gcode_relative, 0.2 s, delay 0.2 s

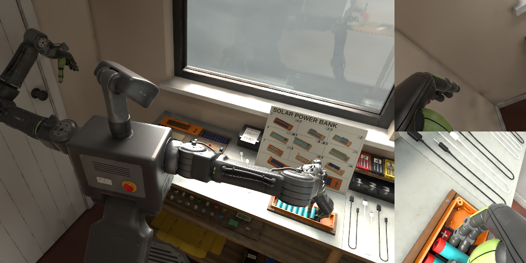R 218 -693 31, 3 22 -98, -19 -96 -22, 15, tips 15 31 125, 24 61 125, 7 61 126, -10 43 56, -22 42 51. L 400 445 395, 0 0 -100, -100 0 0, 96, tips 15 12 123, 21 -106 124, 4 -106 125, -13 -107 122, -28 -104 102. Base. Camera -603 -381 1006, 77 17 -62, 24 -97 3

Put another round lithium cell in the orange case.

T1 G91 G1 X0.0 Y0.0 Z0.0 A0.0 B0.0 C0.0 S23.4
